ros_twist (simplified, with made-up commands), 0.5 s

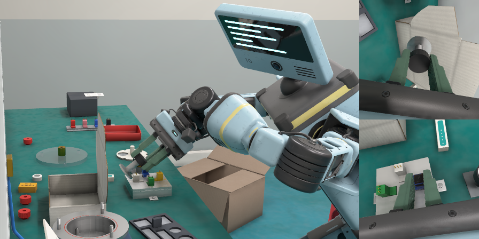R 588 75 63, 77 18 -62, 23 -97 0, 15. L 603 303 162, 76 8 -65, 65 -15 74, 29. Base. Camera 587 1679 659, -5 -96 -27, -100 4 3

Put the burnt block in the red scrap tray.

right_twist: {linear: {x: 0.023, y: -0.132, z: 0.116}, angular: {x: 0.02, y: -0.04, z: 0.05}}
right_gripper: {position: 0.010}
left_twist: {linear: {x: 0.000, y: 0.000, z: 0.000}, angular: {x: 0.00, y: 0.00, z: 0.00}}
left_gripper: {position: 0.000}
cmd_vel: {linear: {x: 0.000, y: 0.000}, angular: {z: 0.000}}
